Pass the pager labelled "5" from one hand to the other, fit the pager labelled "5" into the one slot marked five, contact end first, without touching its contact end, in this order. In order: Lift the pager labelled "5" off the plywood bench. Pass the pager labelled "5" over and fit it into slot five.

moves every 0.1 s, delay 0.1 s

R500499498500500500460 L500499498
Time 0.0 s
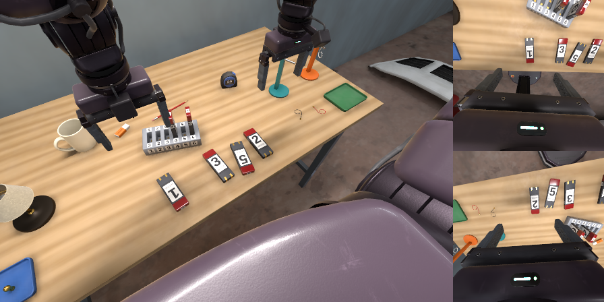C556 R536591367500600500413500451110e581504308 L455585317500600500587500549110e411510258

R499501497500497499460 L500500499501501500500
R498504496501492498460 L500500501503502501500e502497499
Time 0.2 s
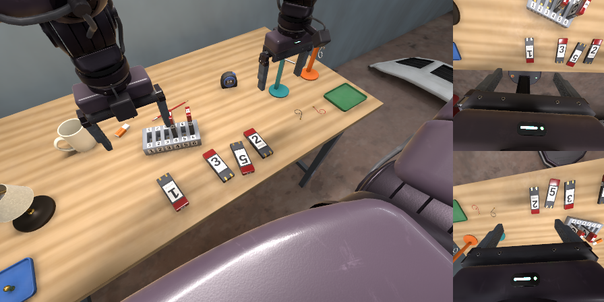C556 R536591367500600500413500451110e581504308 L456585317500600500587500548110e411510258

R497509493502483496500 L499500505505504501500e504492496
R496514489503474494467 L500500508507507501500e504490494
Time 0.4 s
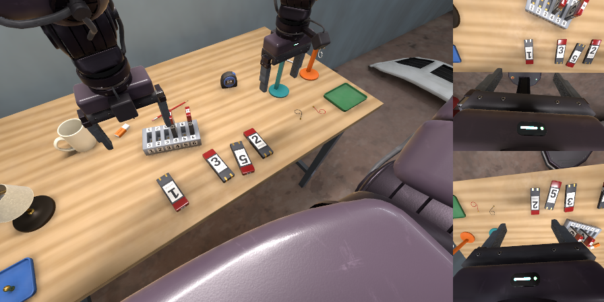C556 R536593367502600501418502443089e581503308 L456586318499600503588499547110e411509257

R494517487504468492500e492498504 L500501510509508502500e502492495
R493519486505465491500e494503507 L500501511510509503500
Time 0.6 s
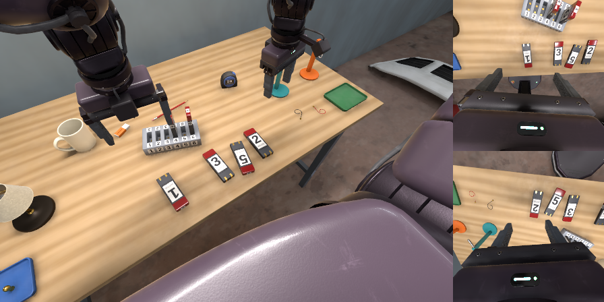C556 R535596364507600504432508427069e579502308 L456586320498600509591498541110e411507256

R493520487504464491500e496505508 L501501512511509502500
R493520488504464491500e497507509 L501500513511509502460
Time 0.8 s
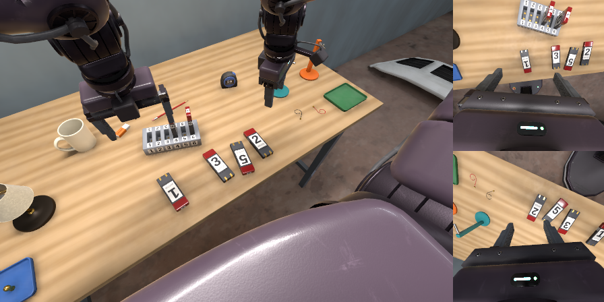C556 R533601362512599510456515411063e579503310 L456586323497599516594497534110e411506255

R492519488504464492500e494504507 L501500512510510502500
R492519487504463492500e495506508 L501500512510510502500
